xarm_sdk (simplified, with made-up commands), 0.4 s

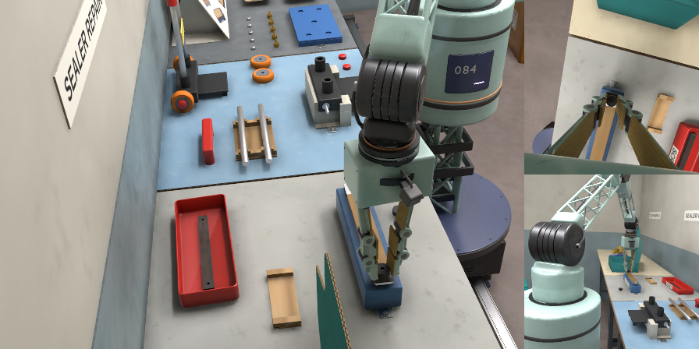R 867 -420 896, 0 0 -100, 10 -100 0, 25. Camera 1639 -638 1684, -80 3 -59, 9 99 -8
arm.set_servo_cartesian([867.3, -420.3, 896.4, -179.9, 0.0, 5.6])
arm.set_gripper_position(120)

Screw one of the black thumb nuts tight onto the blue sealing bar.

arm.set_servo_cartesian([867.3, -420.3, 894.4, -179.9, 0.0, -14.3])
arm.set_gripper_position(68)
